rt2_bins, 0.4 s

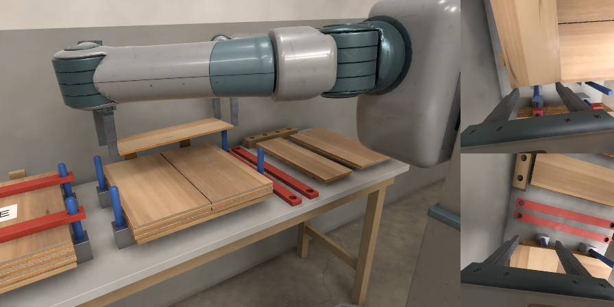R 665 144 186, 0 -4 -100, -100 -10 0, 96. L 623 565 187, -2 2 -100, -99 -10 2, 97. Base. Camera -312 680 524, 80 -45 -39, -50 -87 -2

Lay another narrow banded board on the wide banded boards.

0 124 142 128 127 127 118 65 136 142 128 129 129 117 63 128 128 128
